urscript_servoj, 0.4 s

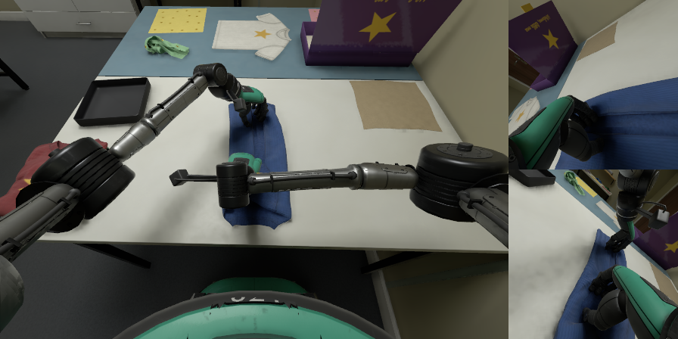R joints 63 20 -94 111 18 -93 97, 398 40 800, 3 0 -100, 100 -8 3, 32, tips 15 24 125, 21 70 126, 5 70 125, -13 71 122, -28 72 109. L joints 59 10 -50 53 64 -55 -34, 626 1 798, 1 -3 -100, -54 84 -4, 31, tips 15 -24 124, 21 -70 125, 4 -70 125, -12 -71 122, -28 -73 109. Torso joints 257. Base. Head 0 51. Camera 121 0 1296, 54 0 -84, 0 -100 0
servoj([1.1082, 0.3494, -1.6330, 1.9422, 0.3070, -1.6259, 1.6974]) # right
rq_move(171) # right
set_thumb([0.015, 0.024, 0.125]) # right
set_index([0.021, 0.070, 0.126]) # right
set_middle([0.005, 0.070, 0.125]) # right
set_ring([-0.013, 0.071, 0.122]) # right
set_little([-0.028, 0.072, 0.109]) # right
servoj([1.0335, 0.1745, -0.8744, 0.9248, 1.1122, -0.9678, -0.5956]) # left
rq_move(173) # left
set_thumb([0.015, -0.024, 0.124]) # left
set_index([0.021, -0.070, 0.125]) # left
set_middle([0.004, -0.070, 0.125]) # left
set_ring([-0.012, -0.071, 0.122]) # left
set_little([-0.028, -0.073, 0.109]) # left
set_torso([0.257])
set_base([0.000, 0.000, 0.0000])
set_head([0.0006, 0.8918])

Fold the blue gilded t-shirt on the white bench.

servoj([1.1221, 0.3613, -1.6242, 1.9611, 0.3216, -1.6246, 1.6798]) # right
rq_move(172) # right
set_thumb([0.016, 0.023, 0.125]) # right
set_middle([0.004, 0.070, 0.125]) # right
set_ring([-0.013, 0.070, 0.122]) # right
set_little([-0.028, 0.073, 0.109]) # right
servoj([1.0344, 0.1788, -0.8722, 0.9338, 1.1125, -0.9724, -0.5914]) # left
rq_move(171) # left
set_thumb([0.015, -0.023, 0.125]) # left
set_ring([-0.012, -0.070, 0.122]) # left
set_little([-0.028, -0.072, 0.109]) # left
